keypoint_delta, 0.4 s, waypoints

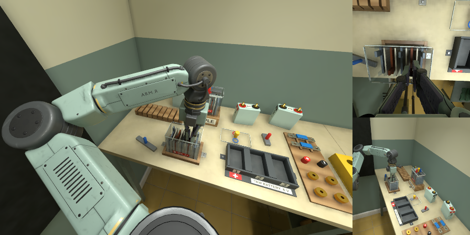R 54 381 318, -1 100 1, 96 1 -28, 5. Base. Head -2 42. Camera 497, 0 67 74, 100 0 0

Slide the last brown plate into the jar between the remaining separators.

R500500500486500504514501496 B500500500
